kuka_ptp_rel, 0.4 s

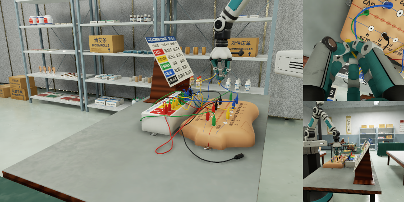R joints -23 31 110 0 39 -83, 526 193 174, 1 0 -100, -27 96 0, 1, tips 0 -14 144, 6 -11 146, 9 -3 148, 1 0 147, -9 -2 146. Torso joints 767. Base. Camera -521 894 395, 92 -30 -27, -31 -95 -1

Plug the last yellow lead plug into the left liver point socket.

PTP_REL {A1 -5.78, A2 -5.01, A3 5.71, A4 -0.55, A5 -0.53, A6 26.34}
GRIP(18.4)
SET_thumb({thumb_x 0.0, thumb_y -24.7, thumb_z 17.8})
SET_index({index_x 32.8, index_y -10.8, index_z 33.7})
SET_middle({middle_x 23.1, middle_y 31.8, middle_z 37.6})
SET_ring({ring_x -21.6, ring_y 29.8, ring_z 36.0})
SET_little({little_x -32.3, little_y -10.0, little_z 32.4})
